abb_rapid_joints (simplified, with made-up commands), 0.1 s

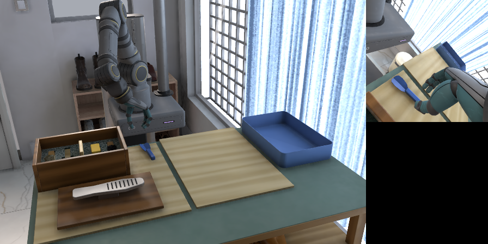R joints 58 14 39 114 21 69 -123, 370 -50 130, 1 -10 -99, -7 99 -10, 29, tips 13 19 104, 18 60 105, 4 61 105. Torso joints 510. Base. Camera 1516 -239 659, -87 27 -41, 31 95 -3
MoveAbsJ [58.0,14.0,38.8,114.5,21.3,68.9,-123.2], v10, fine, tool0;
g_MoveTo 28.7;
Set_thumb [12.7,18.8,104.4];
Set_index [17.6,59.7,105.2];
Set_middle [3.9,60.5,105.4];
Set_torso [509.5];
Set_base [0.0,0.0,0.0];

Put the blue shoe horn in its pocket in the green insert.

MoveAbsJ [54.3,19.8,38.9,119.9,20.6,57.9,-123.3], v300, fine, tool0;
g_MoveTo 28.9;
Set_thumb [12.9,18.7,104.3];
Set_index [17.6,59.6,105.2];
Set_middle [3.9,60.4,105.4];
Set_base [0.1,0.1,0.0];
